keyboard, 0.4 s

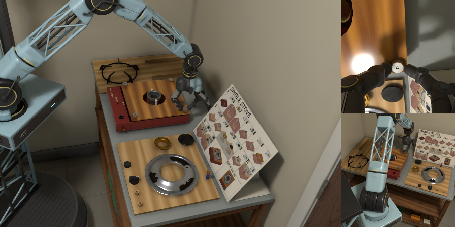R 161 1143 1379, 0 100 0, 99 0 14, 22, tips 0 -24 175, 30 110 167, 0 21 177, -30 111 167. Base. Camera 1247, 5 65 75, 100 -8 0

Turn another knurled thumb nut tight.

> q33 z5 index 0 11 -7 middle 0 1 0 ring 0 9 -6
